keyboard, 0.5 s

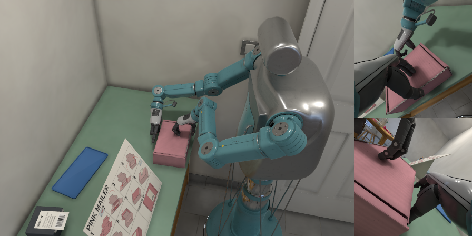R -92 1222 1174, -6 94 -33, -18 -34 -92, 69, tips 15 -11 123, 15 102 125, 6 44 78. L 58 1174 1149, 7 100 -1, 99 -7 -15, 52, tips 15 -14 125, 21 -80 126, 4 -80 125. Base. Camera 2085, 1 68 73, 100 -1 0

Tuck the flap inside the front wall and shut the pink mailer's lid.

R> a10 r19 w3 x16 thumb 1 15 1 index 0 -13 2 middle 0 0 -4 L> a2 r30 s4 i1 e3 j1 x10 thumb 0 -4 0 index -1 6 -1 middle 0 5 0
